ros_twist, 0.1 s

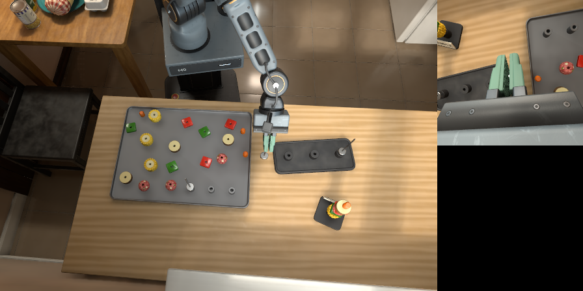R 591 200 1040, 70 -12 -71, -17 -99 0, 4. Camera 882 50 1865, -35 1 -94, 12 99 -4

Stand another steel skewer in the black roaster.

twist: {linear: {x: -0.102, y: 0.257, z: -0.009}, angular: {x: -0.01, y: 0.00, z: 0.15}}
gripper: {position: 0.000}
